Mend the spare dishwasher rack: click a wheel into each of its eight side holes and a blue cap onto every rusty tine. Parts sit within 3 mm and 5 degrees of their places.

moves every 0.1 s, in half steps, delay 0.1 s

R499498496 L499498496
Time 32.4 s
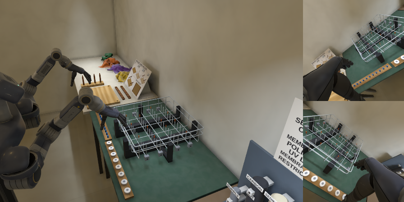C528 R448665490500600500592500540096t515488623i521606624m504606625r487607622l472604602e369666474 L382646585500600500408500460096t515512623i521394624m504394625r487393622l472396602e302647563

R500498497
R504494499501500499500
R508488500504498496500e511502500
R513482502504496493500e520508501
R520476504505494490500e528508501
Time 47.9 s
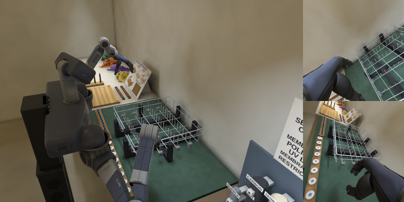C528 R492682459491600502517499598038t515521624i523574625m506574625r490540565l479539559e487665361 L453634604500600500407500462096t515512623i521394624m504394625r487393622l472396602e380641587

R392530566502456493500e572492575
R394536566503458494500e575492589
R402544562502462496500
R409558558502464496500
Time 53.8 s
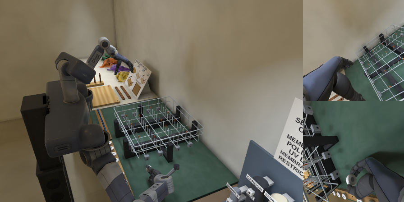C528 R498727473441504581534592520028t516524624i524567625m507567625r490543556l478542551e486668361 L453634604500600500408500462096t515512623i521394624m504394625r487393622l472396602e380641587

R503504533489534532500
R499502528491524522500e532480522
R498500515494514511500e522482515
Re505498506
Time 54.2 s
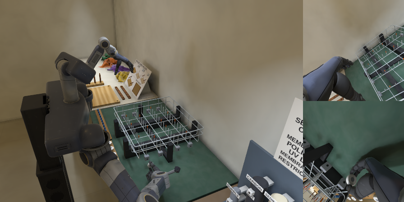C528 R499728480461500592517598507028t516524624i524567625m507567625r490543556l478542551e492665365 L453634604500600500407500462096t515512623i521394624m504394625r487393622l472396602e380641587

hold
hold
R494500508500498500500
R488500519500496500500e521496519
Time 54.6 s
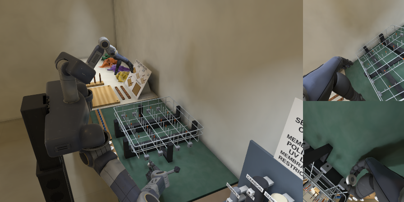C528 R499728481461500592516598506028t516524624i524567625m507567625r490543556l478542551e493664366 L453634604500600500408500462096t515512623i521394624m504394625r487393622l472396602e380641587

R486498524
R488498522499498499500
R491500517
R492500512
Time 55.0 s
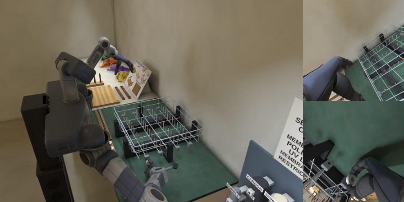C528 R497728486459501591516598506028t516524624i524567625m507567625r490543556l478542551e497663370 L453634604500600500408500462096t515512623i521394624m504394625r487393622l472396602e380641587

R492498512
R493498510
R496500504
hold
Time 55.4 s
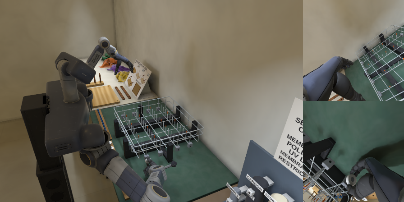C528 R495728489459501591516598506028t516525624i524567625m507567625r490543556l478542551e500663373 L453634604500600500408500462096t515512623i521394624m504394625r487393622l472396602e380641587

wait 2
R497498500t500507499i500496500m500496499
R499498501t500499500i500499500m500499500
Rt500498500i500501500m500501500
Rt500498500i500503500m500503500
